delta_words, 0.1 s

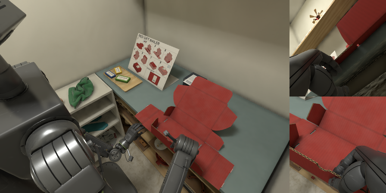R 102 662 336, -42 90 12, 68 22 70, 0, tips 14 27 103, 17 36 103, 4 37 103, -11 38 102, -23 40 92. L -58 747 477, 62 42 66, -28 91 -31, 30, tips 13 -18 104, 17 -61 105, 4 -61 105, -10 -62 102, -23 -63 92. Base. Camera 1488, -4 70 72, 100 6 0

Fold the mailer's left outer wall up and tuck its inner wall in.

R down 3 tipaway 0t504533484i497479486m500492494r500499500l500501501 L right 4 up 23 away 13 tipnear 2 cw 4 tipleft 2 open 1t500500500i500500500m500500500r500500500l500501500 B500500500
